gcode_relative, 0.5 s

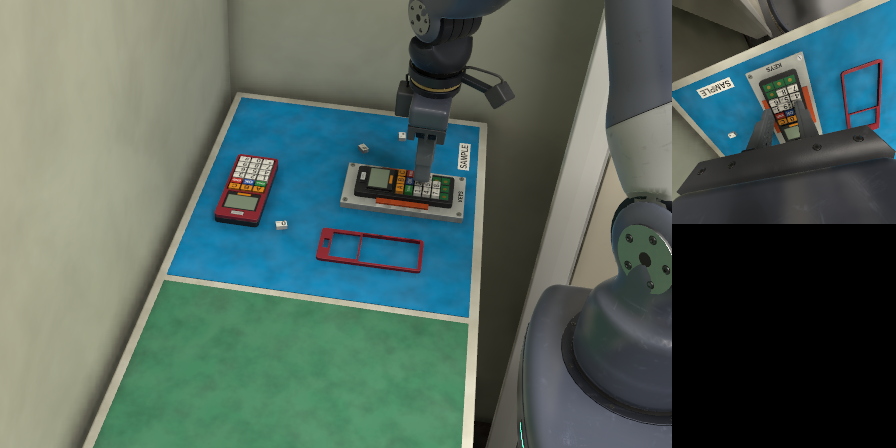R 307 -306 56, 0 0 -100, 6 100 0, 32. Base. Camera 318 643 772, 8 -74 -66, -99 -15 5

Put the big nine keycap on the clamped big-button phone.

G91 G1 X0.0 Y-0.6 Z-8.9 A-0.1 B-0.3 C0.0 S26.0
